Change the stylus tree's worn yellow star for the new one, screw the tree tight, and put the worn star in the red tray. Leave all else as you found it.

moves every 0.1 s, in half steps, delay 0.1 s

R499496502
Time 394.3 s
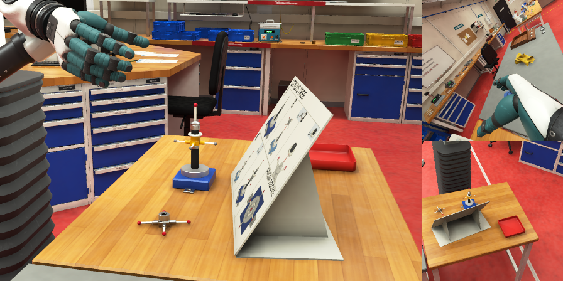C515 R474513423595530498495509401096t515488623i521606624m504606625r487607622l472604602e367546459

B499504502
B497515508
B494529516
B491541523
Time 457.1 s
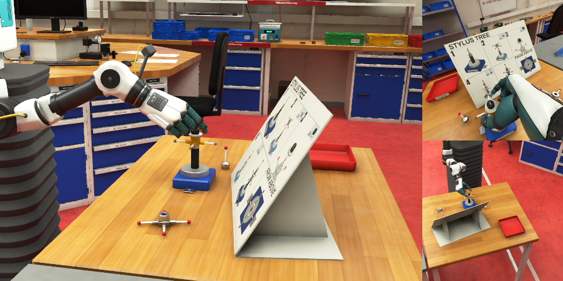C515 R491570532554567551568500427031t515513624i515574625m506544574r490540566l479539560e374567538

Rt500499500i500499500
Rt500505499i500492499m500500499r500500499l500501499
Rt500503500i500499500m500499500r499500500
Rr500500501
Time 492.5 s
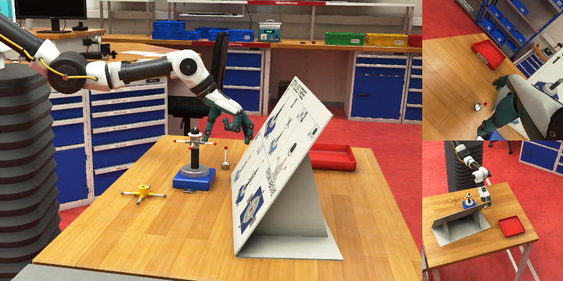C515 R512584561500600501600500506096t515489623i524605624m506604625r490540566l479539559e409541562

hold
hold
R495512503498500500500t500508501i500488501m500491500
R493530506t500514501i500483501m500487500
R493550506t500514501i500485501m500488500
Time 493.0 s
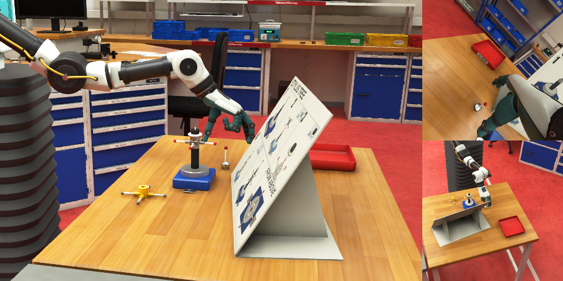C515 R512586561500600500600500506088t515493624i524595625m506598625r490540566l479539559e409542563

R497554505i500486500m500488500
R499556502t500506500i500487500m500488500
R498552500t500503499i500488500m500488500
R498542500t500502498i500488500m500488500
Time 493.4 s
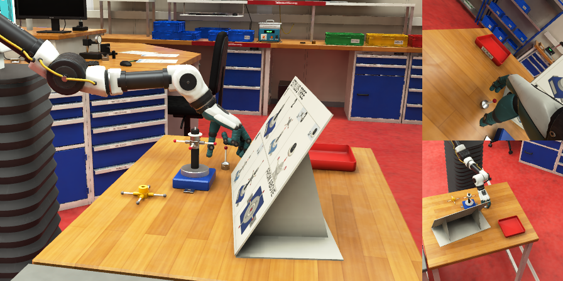C515 R512598561500600500600500506060t515505625i524578625m506583625r490540566l479539559e409542562

R496528501t500509499i500495500m500488500
R497512503t500510500i500495500m500490500
R497504503t500512500m500495500
Rt500511500m500498500
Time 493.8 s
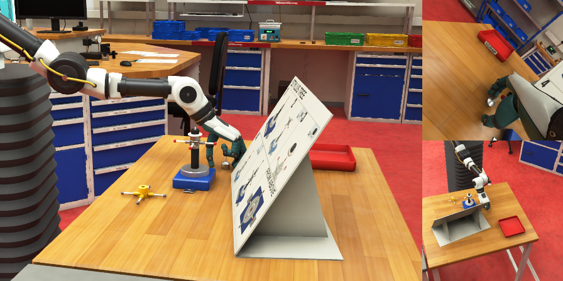C515 R512602561500600500600500506041t515515625i524570625m506571625r490540566l479539559e409542562

Rt500503500i499498500m500498500r500500499
Rt500505499i499496499m500496499r500500497l500500497
Rt500505499m500496499l501500497
Rr500500497
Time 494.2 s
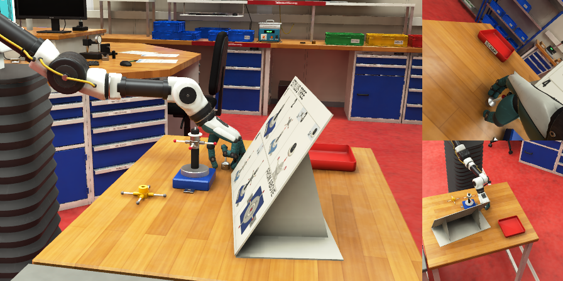C515 R512602561500600500600500506032t515521624i523567625m506568625r490540564l479539558e409541562

Rr500500497l501501498
Rt500500501i501504501m500503501r500500502l500500502
Rt500508501i501499501m500497501r499500504l500499503
hold
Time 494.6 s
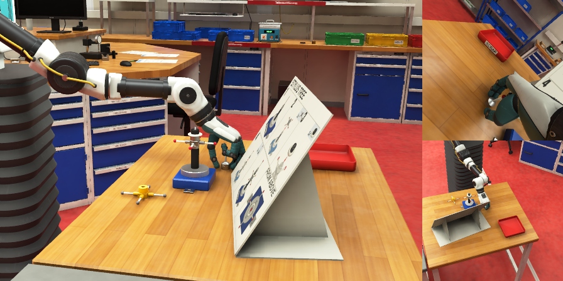C515 R512602561500600500600500506025t515527625i524567625m506566625r490540565l479539559e409542562

Rt500506500i500496500
Rt500504500i500495500m500496500
Rt500502499i499500500m500499500
Rt501510497i499497499m500496498r500500499
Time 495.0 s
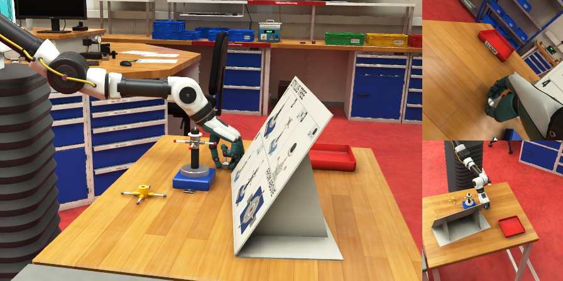C515 R512602561500600500600500506018t515530625i524563625m506563626r490540566l479539559e409541562

Rt501517494i499495498m500493497r500500497l500500498
Rt502521492i499491497m500490495l501500497
R498486500t501519493r500500497
R498468500t501515495i499493498m500491496r500500497l501501497
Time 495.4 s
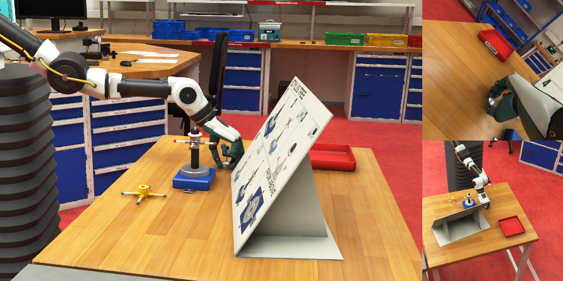C515 R512601561500600500600500506014t516534623i523562625m506564625r490540563l479539557e409542562

R495440497500490498500t500512497i499495499m499492497
R489414490500474498500r500500497l500500498
R483402480500456500500t500513496r500501497l500500498
R479402472500444500500t501516495i499494498m500491497l500500498
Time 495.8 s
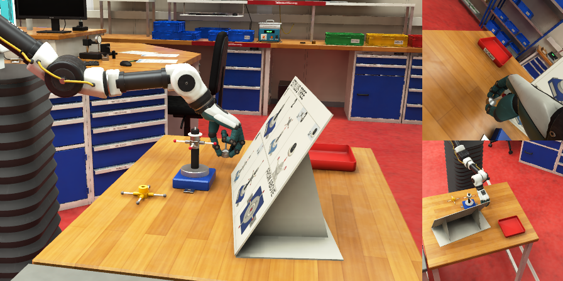C515 R510588559501600500598499520015t516533624i523563625m506563625r490540560l479539554e408544560

R476410469500438500500t501518493i499492497m500490496r500501497l500501498
R476414471500436500500t501519493
R476416469500436502500r500501498l500501499
R475418467500436502500m500489495l500501499
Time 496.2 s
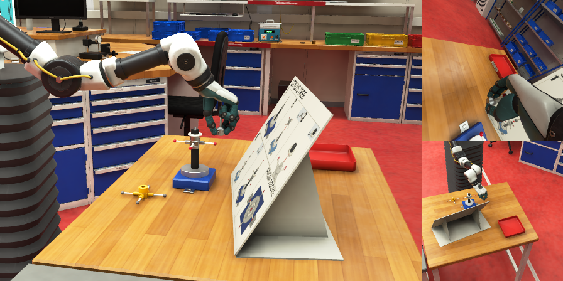C515 R506572553501600500582499558014t516534624i523562625m506563625r490541557l478540552e411540550

R472426464500436502500
R470432460500436500500t501518493r500501499l500501499
R466442455500436500500
R461452450500436502500
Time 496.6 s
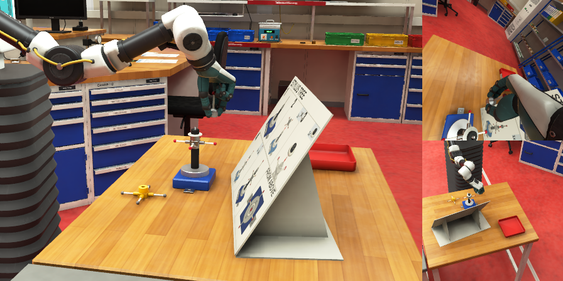C515 R500559544501600499546500589014t516534624i523562625m506563625r490542556l478542551e416532540

R457470445500436502500
R455494441502438501500
R460520448502450501500
R474536469500472502500
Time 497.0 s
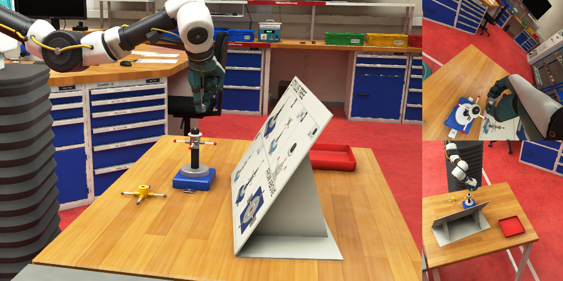C515 R493559535501600500513500599014t516534624i523562625m506563625r490542556l478542551e418524532

R487534489t500515495i499494498m499491496r499501500
R494518501t500512497i499496499m499492497
R497504503500500500500
R497496503t500512496
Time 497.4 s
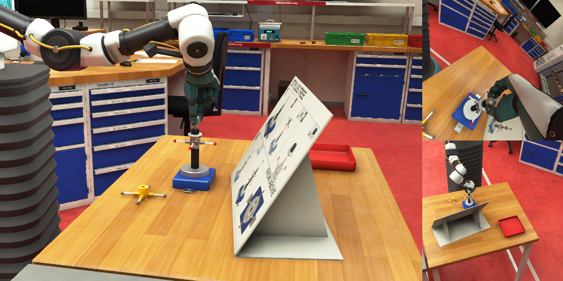C515 R492564533500600500509500600015t515533624i523562625m506563625r489543556l478542551e418524532

hold
hold
hold
hold
R497498503500494498500
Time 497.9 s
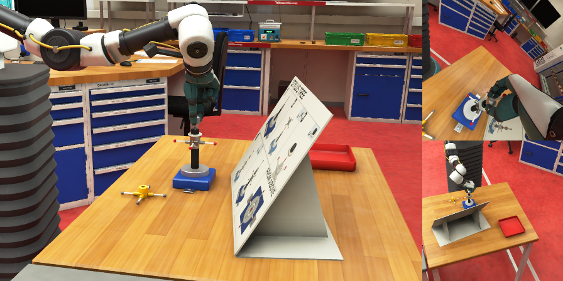C515 R492564533500600500509500600015t515533624i523563625m506563625r489543556l478542551e418524532

R496500501500486498500
R496502501500484500500
R496506501500486500500
R496508501500490500500
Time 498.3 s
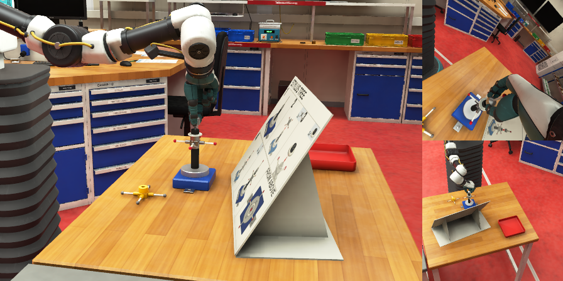C515 R492565533500600501501499600015t515533624i523563625m506563625r489543556l478542551e420520532

R496508501
hold
hold
hold
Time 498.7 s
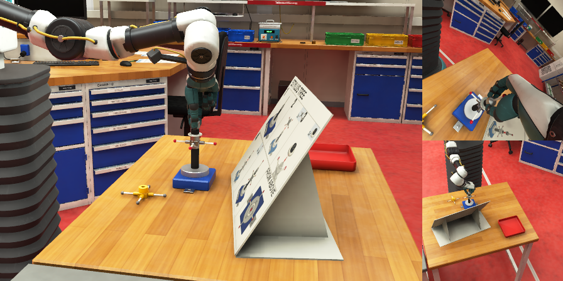C515 R492567533500600501497499600015t515534624i523563625m506563625r489543556l478542551e421518533

hold
R497496503
R497496503498508500500
R497496503498524500500
R497498503498542500500
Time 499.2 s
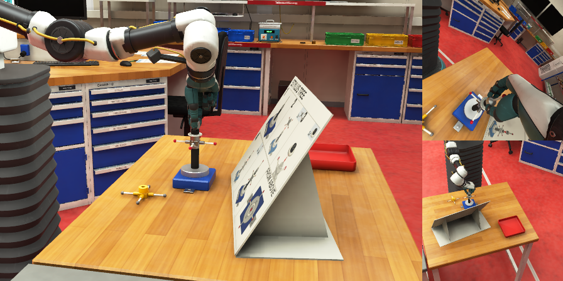C515 R492567533500600500507500600015t515533624i523563625m506563625r489543556l478542551e419522532

R495496503500560498500
R495496503500570498500t499514496i499494498m500491496
R495498503500582500500t500517494i499492497m500489495
R497498505500596500500t501518494
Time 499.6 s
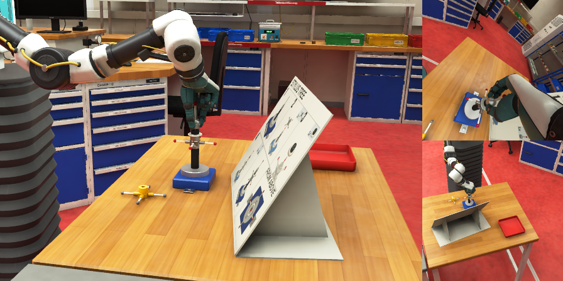C515 R491567533500600499553500585014t514534624i523562624m506564625r489543556l478542551e409538530

R497498505500610500500
R497498505500616500500i499493498
R497498505500618500500
R499498504500616500500
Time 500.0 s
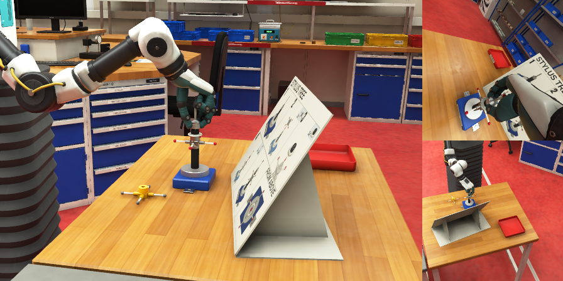C515 R491567534500600500597500526014t514534624i523562624m506564625r489543556l478542551e399552537

R499498504500618500500
R499498504498618500500
R499498504499616502500
R501498504499616502500
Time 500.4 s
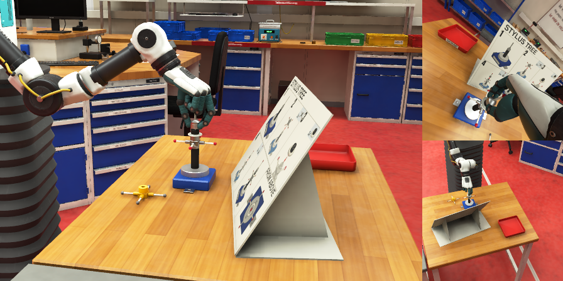C515 R492567534500600501591500459014t514534624i523562624m506564625r489543556l478542551e399553555

R501498504499616502500
R501498504499618502500
R501498504498616500500
R500498502498610500500
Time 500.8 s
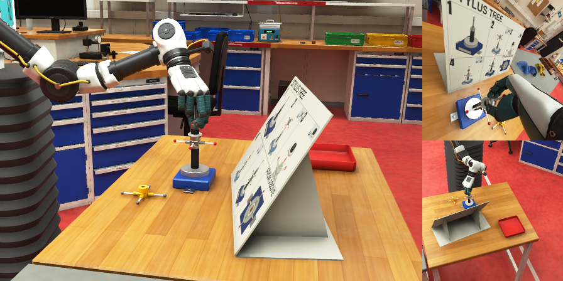C515 R492567534499600501537501407014t514534624i523562624m506564625r489543556l478542551e407543563

R500498502498600500500
R499496502500576500500
R499496502500554500500
R498498500500540500500t503517494
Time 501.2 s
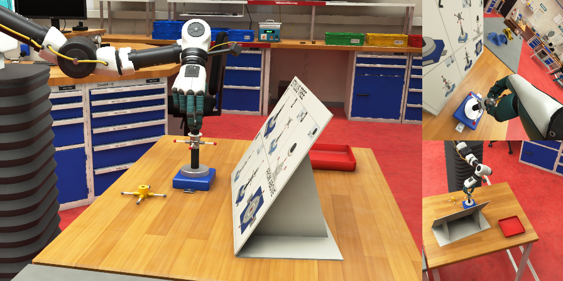C515 R493567534500600500484500401014t514534624i523561624m506564625r489543556l478542551e417529563

R499498502500538500500t503511497i499496499m500491497
R499496502502536500500
R499496502502536500500t502512496
R499498502500526500500t502515495i499494498m499490496
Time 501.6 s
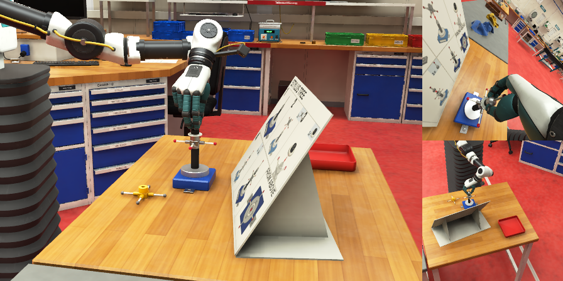C515 R493567534499600500460500408014t515534624i523562625m506564625r489543556l478542551e423516562

Rt502517494i499493497m499489495
R497496503t502518494i499492497m499488495
hold
hold
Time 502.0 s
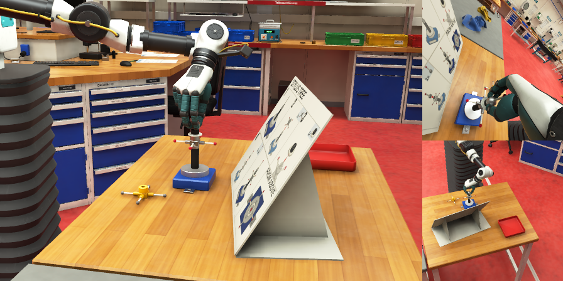C515 R493567534499600500455500411014t515534624i523562624m505564625r489543556l478542551e424510562

hold
R497496503500496500500t501510497i499495499m500493498
R497498503500492500500t500502500i500499500m500499500
R497498503502478500500t500498500i500502500m500502500
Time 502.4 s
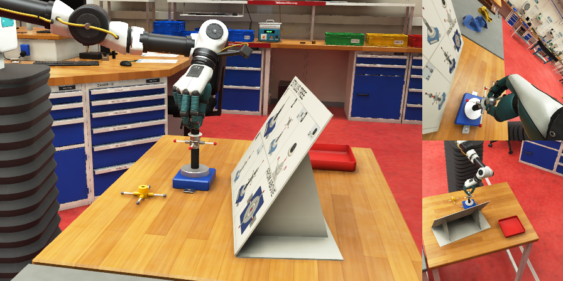C515 R493567534499600500458500409015t515533624i523562625m505564625r489543556l478542551e424513562

R497498503502466500500t500496500i500503500m500504500
R497498503500456498500
R495496503498454499500t500498500
R494496501498452500500i500501500m500499500
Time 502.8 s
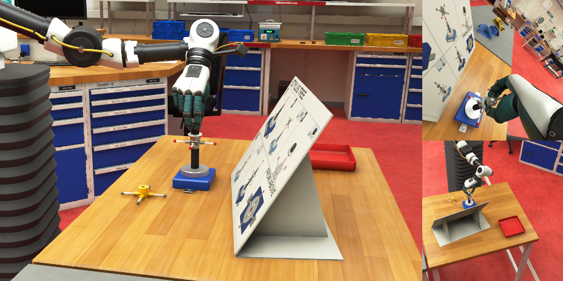C515 R493567534500600501482500402022t515530624i523566625m505568625r489543556l478542551e417528563

R494496501500436500500
R496498501500414500500
R495498503500396500500t500498500i500499500r500499502l500499501
R494496501500388500500i500498500
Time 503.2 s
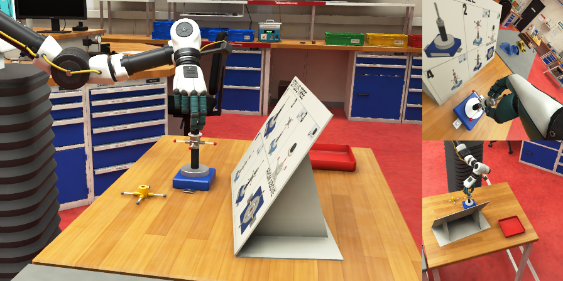C515 R492567534499600501542501409022t515529624i523566625m505567625r490542557l478541551e408543563

R494494501500386498500t500498500i500499500r500499502l501499502
R496496499500384498500r500499502l501499503
R496496501500384498500l501499502
R496496501500382498500r500500502
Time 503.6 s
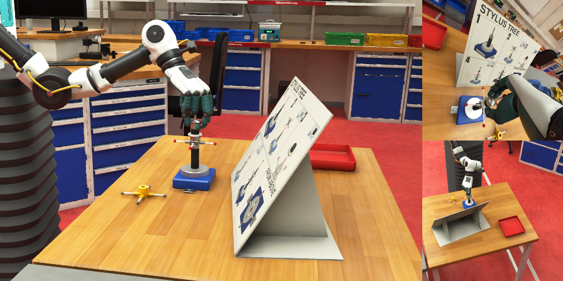C515 R492567534499600500589501455023t515528624i523565625m505567625r490541559l478540554e399553556

R496496501500384500500t500499500i500501500m501500500r500499503l501499502
R496496501500384500500i500502500m501501500r500498503l501499503
R498494500500384500500r500498503l501499503
R498494499502384500500i500501501r500500502l500500502
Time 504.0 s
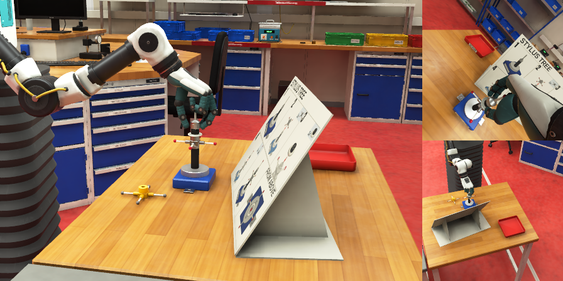C515 R491567534500600498596501530025t514527624i523567625m506567625r490540563l479539557e399552539

R498496499502384501500r500500502l500500502
R498496499502384501500r500500502
R498494500502394501500r500500502l500500502
R498494500502408501500
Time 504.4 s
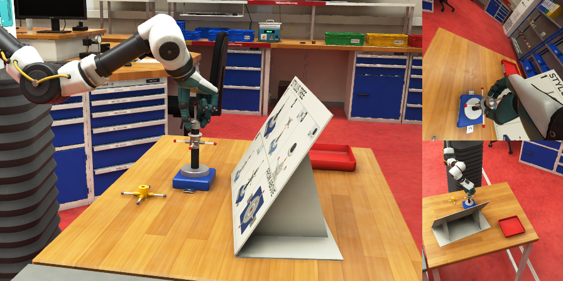C515 R492567533500600499549501587026t514527624i523567626m506567625r490540565l479539559e409539530

R496494501500420500500
R496494501500442500500
hold
hold
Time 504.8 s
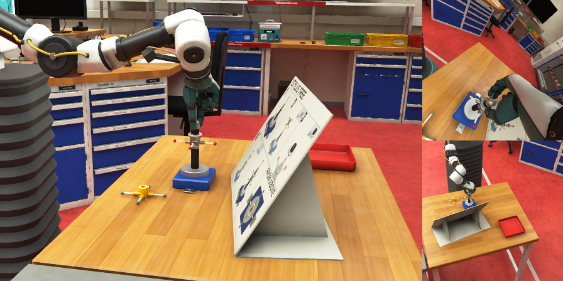C515 R492567533500600500511500599026t514527624i523567626m506567625r490540566l478539560e417526532

R496496501500500500500
hold
hold
Rt501504500i500494500m500495500
R497496503500502500500
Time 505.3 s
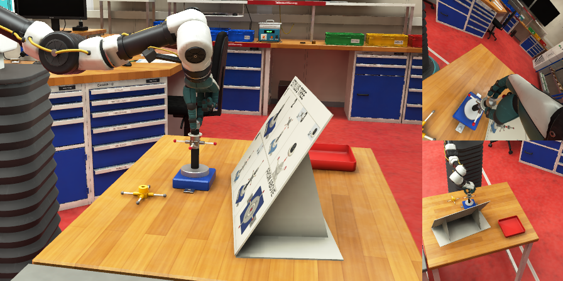C515 R492567533500600500511500599024t515527624i523566626m506567625r490540566l478539560e417526532

R497496503500508500500t500504500i500494499m500495500
R497496503500518500500t500504500i500498499m500495500
R496496501500542500500t501505499i500496499m500497499
R497498503500568500500t502515495i499491497m500493496r500501498l501501498
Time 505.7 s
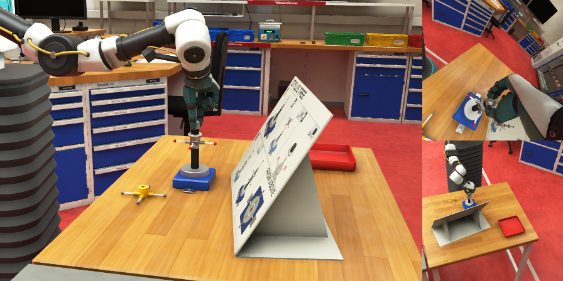C515 R492567533500600500519500598017t515530625i524562625m506563626r490540566l478539560e414531531

R497498503500588500500t503524491i498487496m499489494r500500497
R497498505500604500500t503525490i497486495m499488494l501501497
R497496505500616500500i497486495m499487494r500500497
R499496506500624498500t504524491r500500497l501500498
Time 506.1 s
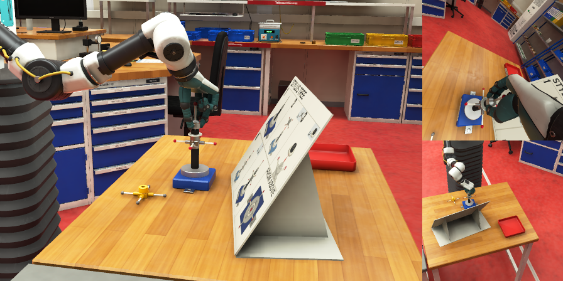C515 R491567534500600500571500570014t515533624i524561625m506562625r490540563l479540557e403547532

R499496504498624500500l500500498
R499496504498624500500r500500497l500500498
R501496504498622500500
R500496502498624500500r500501497l500501498
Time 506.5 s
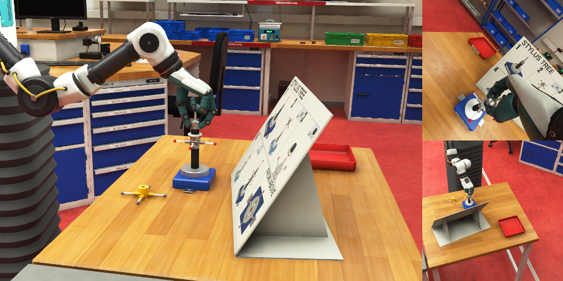C515 R492567534500600500599500486014t515533624i524560625m506562625r490540559l479540554e398554549

R500496502498626500500
R500496502498624500500
R499496502498624500500r500501498l500501498
R498496500499622502500
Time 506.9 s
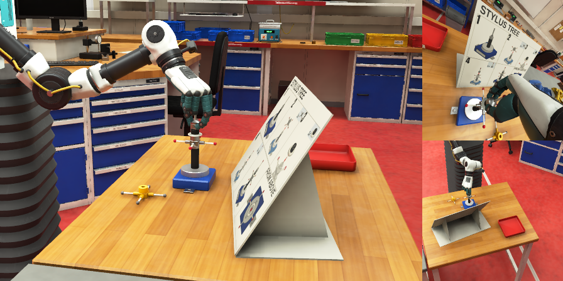C515 R492567534500600501557501418013t516533624i524560625m506562625r490541557l478541552e404548562

R498496500499616502500
R498496500498600500500t502523491r500502499
R498496500500584500500
R498496500500576500500
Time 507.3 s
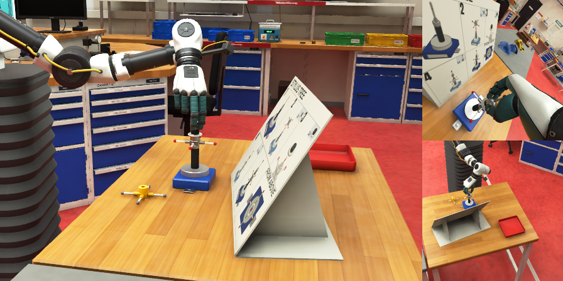C515 R493567534500600500493500400013t516533624i524559625m506562625r490543556l478542551e415532563

R496494501500556500500t501519493i498490497m500489496
Rt501516494i498491497m500490496
Ri498492497m500491496
hold
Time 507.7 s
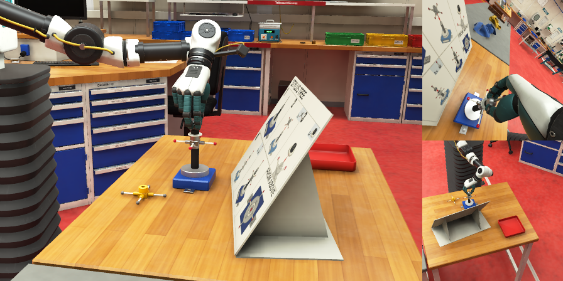C515 R493567534500600500469500405014t515532624i523560625m506562625r490543556l478542551e420522562

Rt501518494i498490497m500490496
Rt501513496i499493498m500493497
R497496503500496500500t500503499i500498499m500498499
R497496505500486500500t500499500i500502500m500502500
R497496505500462500500t500497500i500504500m500504500
R497496505500440500500t500496500i500504500m500504500
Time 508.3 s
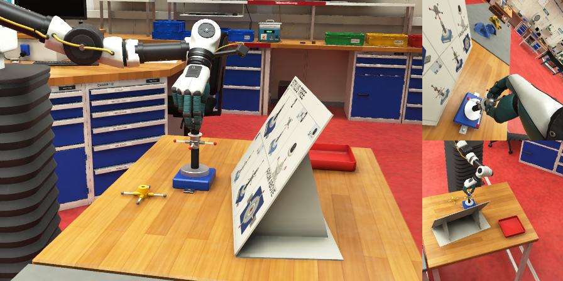C515 R493567534500600500474500403017t516531624i524562625m507564625r490543556l478542551e418527563

R495496503500426500500
R495496503500410500500
R496498501500394500500
R496498501500382500500i500502500r500498504l500498504
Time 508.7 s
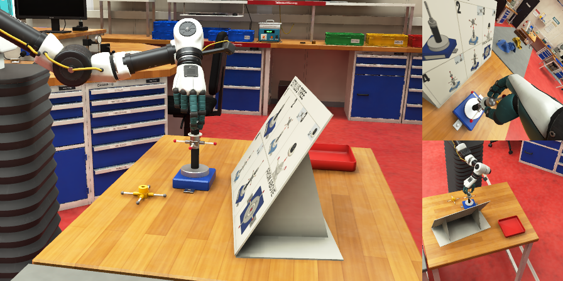C515 R492567534499600501535501406024t516528624i524565625m507567625r490543556l478542551e408543563

R494496499500376498500t500499500l500499503
R494496501500374498500r500498507l501498506
R496496501500374498500r500500504
R496496501500376500500r500500504l500500503
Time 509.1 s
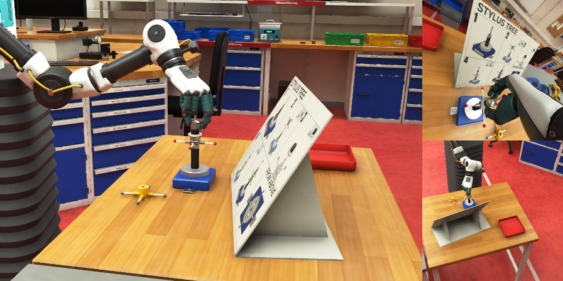C515 R492567534499600500588500453025t515527624i524567625m507567625r490541561l478539556e399553554

R496496501500374500500l500500502
R496496501500374500500r500500502l500500502
R496494501502374500500
R496496499502374501500r500499501
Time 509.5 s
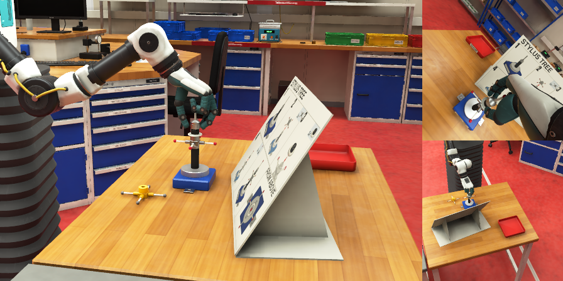C515 R491567534500600498590501543026t515527624i524567625m507567625r490541565l478539559e400551537

R498496499502376501500r500499501
R498494499502388501500
R498494500502404501500
R498494500502418501500
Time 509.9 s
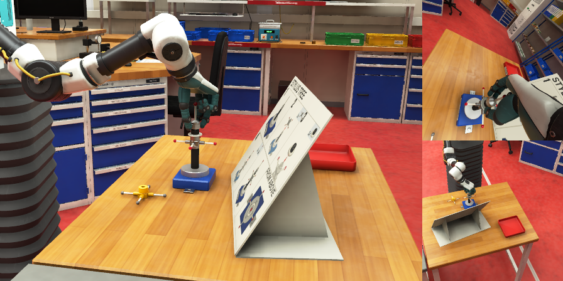C515 R492567533500600499538501593026t515527624i524567625m507567625r490540566l478539559e411536530

R496494501502440500500
R497492503502468500500
R495496503500490500500
hold
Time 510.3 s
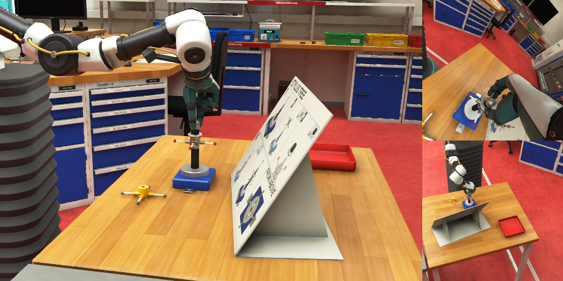C515 R492567533500600500511500599026t515527624i524567625m507567625r490540566l478539559e417526532

R496496501
hold
Ri500499500m500499500
Rt500503501i500495500m500495500
R499496502500502500500
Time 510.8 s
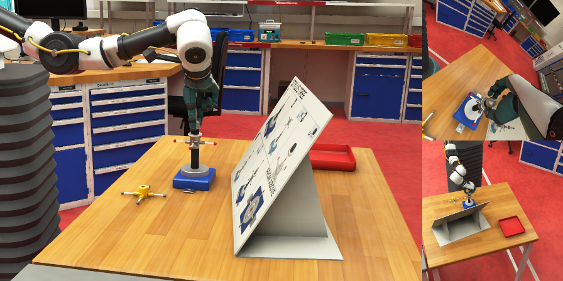C515 R492567533500600500511500599022t515528624i524564625m507565625r490540566l478539559e417526532

R497496503500506500500t500504500i500495500m500495500
R497496503500510500500t500505500i500496500m499500500
R496498501500530498500t500506498i499497499m500497499
R497498503500558500500t501516495i498493497m499492496r500500498l501500498
